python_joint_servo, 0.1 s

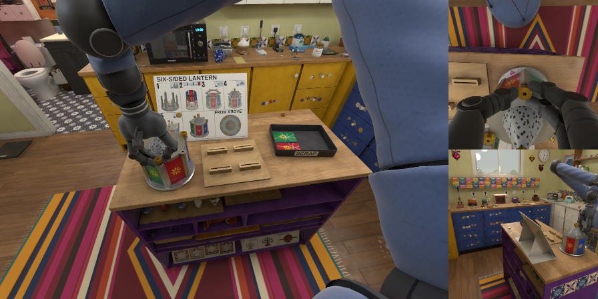R joints 124 10 -101 122 -71 21 116, 545 114 167, 10 -2 -99, 6 100 -1, 12, tips 0 -18 176, 15 16 177, -15 15 177. Torso joints 574. Camera 137 -18 555, 72 -13 -68, -18 -98 0
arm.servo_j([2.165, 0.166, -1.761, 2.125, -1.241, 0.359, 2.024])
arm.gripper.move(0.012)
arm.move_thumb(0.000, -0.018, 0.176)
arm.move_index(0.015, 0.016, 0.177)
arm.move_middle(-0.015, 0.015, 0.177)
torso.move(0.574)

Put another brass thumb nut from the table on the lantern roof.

arm.servo_j([2.145, 0.169, -1.742, 2.127, -1.264, 0.348, 2.422])
arm.gripper.move(0.000)
arm.move_thumb(0.000, -0.012, 0.174)
arm.move_index(0.015, 0.013, 0.176)
arm.move_middle(-0.015, 0.011, 0.175)
